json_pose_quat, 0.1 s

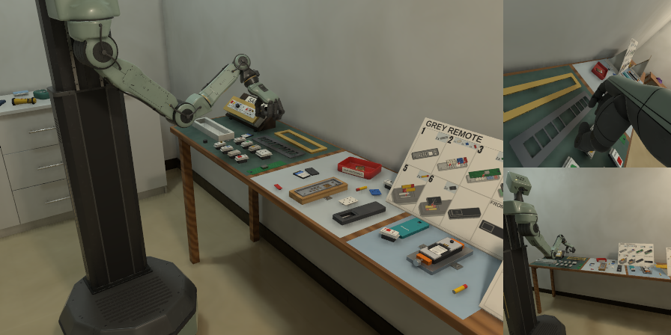R 141 664 124, 0 0 -100, 94 35 0, 23, tips 22 27 129, 22 86 131, 8 52 90, -13 48 80. Base. Camera 1666 -461 737, -76 51 -40, 57 82 -3
{"arm": {"position": [0.141, 0.664, 0.124], "rotation": [0.000, -0.572, -0.820, -0.001], "gripper": 0.023, "thumb": [0.022, 0.027, 0.129], "index": [0.022, 0.086, 0.131], "middle": [0.008, 0.052, 0.090], "ring": [-0.013, 0.048, 0.080]}, "base": [0.000, 0.000, 0.000]}

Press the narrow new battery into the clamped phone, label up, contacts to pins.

{"arm": {"position": [0.142, 0.664, 0.124], "thumb": [0.022, 0.026, 0.129], "middle": [0.008, 0.052, 0.089], "ring": [-0.013, 0.048, 0.079]}, "base": [-0.040, 0.000, 0.000]}
